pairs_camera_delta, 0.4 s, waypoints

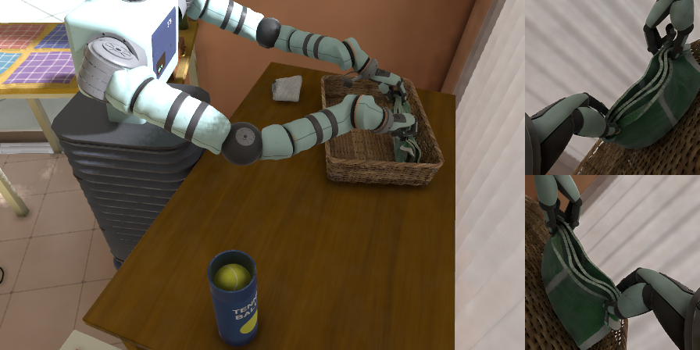R 376 -93 970, 41 58 70, 89 -43 -17, 0, tips 14 37 103, 12 56 105, 5 38 53. L 389 -211 1088, 40 75 53, -85 8 52, 0, tips 12 -39 104, 14 -59 106, 5 -38 53. Base. Camera 1514, 0 -71 -70

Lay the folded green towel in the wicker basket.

R: position x=-58 y=+26 z=+33 rotation rx=-2.4 ry=-7.7 rz=+7.8 thumb thumb_x=+1 thumb_y=+9 thumb_z=-4 index index_x=+3 index_y=-12 index_z=-3 middle middle_x=+0 middle_y=+0 middle_z=+0 | L: position x=-58 y=+26 z=+32 rotation rx=+4.1 ry=-7.2 rz=+7.2 thumb thumb_x=+3 thumb_y=-14 thumb_z=-6 index index_x=+2 index_y=+16 index_z=-5 middle middle_x=+0 middle_y=+0 middle_z=+0 | base forward=+0 left=+0 turn_left=+0.0
